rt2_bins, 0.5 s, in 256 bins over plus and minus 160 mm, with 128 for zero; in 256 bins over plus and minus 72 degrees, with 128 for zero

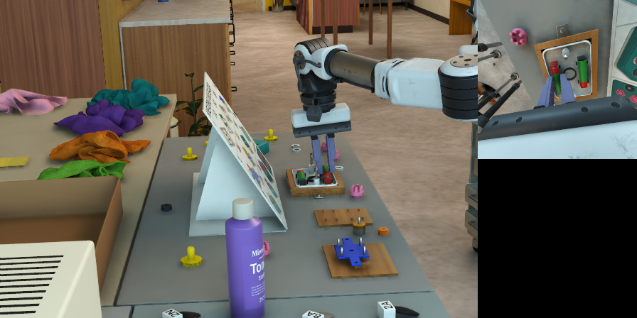R 582 -64 37, -8 2 -100, 97 -23 -9, 14. Base. Camera 1100 1297 497, -23 -93 -29, -97 26 -4

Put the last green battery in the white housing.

0 128 128 119 128 128 128 234 128 128 128
